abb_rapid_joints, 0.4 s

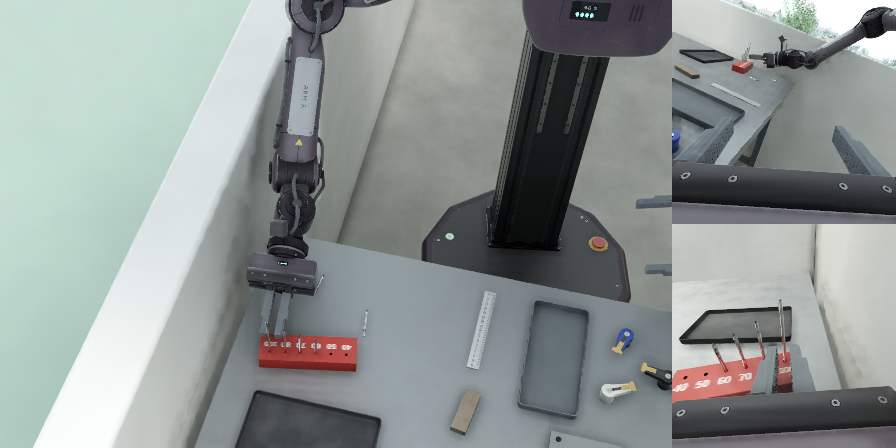R joints 67 70 -120 72 34 -11 -80, 629 -541 56, 95 -10 -28, -11 -99 0, 13. L joints 48 63 -83 100 -11 48 -119, 438 79 111, 3 -99 -11, -97 -6 25, 110. Torso joints 732. Camera 1531 -391 1437, -63 -3 -77, -6 100 1
T_ROB_R: MoveAbsJ [67.5,69.9,-120.2,71.5,33.5,-10.8,-79.6], vmax, fine, tool0;
T_ROB_R: g_MoveTo 12.7;
T_ROB_L: MoveAbsJ [47.9,62.9,-82.7,99.5,-10.7,47.8,-119.4], vmax, fine, tool0;
T_ROB_L: g_MoveTo 110.0;
Set_torso [731.8];

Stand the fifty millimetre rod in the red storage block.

T_ROB_R: MoveAbsJ [79.5,77.4,-117.3,84.3,4.2,-11.5,-81.6], vmax, fine, tool0;
T_ROB_R: g_MoveTo 21.7;
